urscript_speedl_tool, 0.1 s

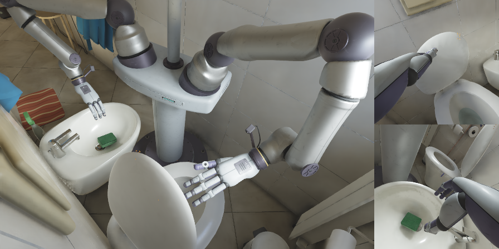R -406 842 754, -1 100 -1, 67 0 -74, 84, tips 16 1 137, 27 102 138, 5 102 138, -16 102 134. L 109 629 288, -44 90 3, 76 36 55, 33, tips 61 -114 82, 32 -151 114, 6 -176 103, -22 -160 106. Camera 1380, 5 78 63, 100 -6 0

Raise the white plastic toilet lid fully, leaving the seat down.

speedl(in_tool([0.000, 0.000, 0.000, 0.00, 0.00, 0.00]), a=5) # right
rq_move(52) # right
set_thumb([0.000, 0.000, 0.000]) # right
set_index([0.000, 0.000, 0.000]) # right
set_middle([0.000, 0.000, 0.000]) # right
set_ring([0.000, 0.000, 0.000]) # right
speedl(in_tool([-0.027, -0.232, -0.008, -0.03, -0.05, -0.13]), a=5) # left
rq_move(166) # left
set_thumb([0.000, 0.000, 0.000]) # left
set_index([0.002, -0.018, -0.020]) # left
set_middle([0.000, 0.000, 0.000]) # left
set_ring([0.000, 0.000, 0.000]) # left
